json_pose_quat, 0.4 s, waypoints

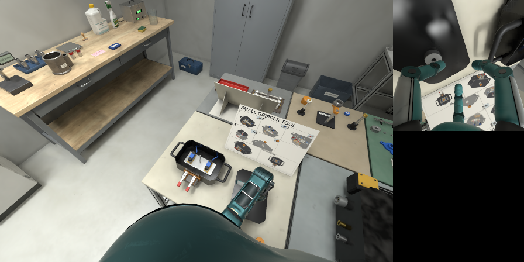R 344 -332 88, 51 -8 -86, 86 8 50, 62, tips 0 -39 152, 34 20 153, -34 20 152. Base. Head -12 52. Camera 103 -16 913, 60 -13 -79, -21 -98 0
{"arm": {"position": [0.344, -0.332, 0.088], "rotation": [0.222, 0.660, 0.702, 0.151], "gripper": 0.062, "thumb": [0.000, -0.039, 0.152], "index": [0.034, 0.020, 0.153], "middle": [-0.034, 0.020, 0.152]}, "base": [0.000, 0.000, 0.000], "head": [-0.210, 0.907]}

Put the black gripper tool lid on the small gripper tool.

{"arm": {"position": [0.306, -0.361, 0.070], "rotation": [0.091, 0.556, 0.824, 0.062]}, "head": [-0.213, 0.909]}
